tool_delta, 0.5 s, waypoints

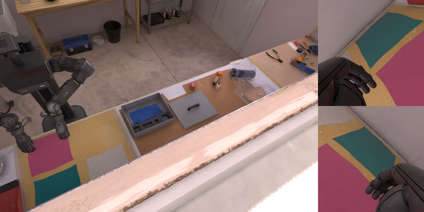R -684 1134 443, 5 100 3, 52 0 -86, 36, tips 12 15 105, 18 63 106, 3 64 106, -11 64 102, -24 66 91. L -532 1133 521, -5 100 -2, -41 0 91, 36, tips 12 -15 104, 18 -63 105, 3 -64 105, -11 -64 102, -23 -66 92. Base. Camera 1248, 6 83 56, 100 -7 0

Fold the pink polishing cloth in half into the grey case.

R501500500500500500501t500500500i500500500m500500500r500500500l500500500 L499500500500500500501t500500500i500501500m500500500r500500500l500500500 B498465499
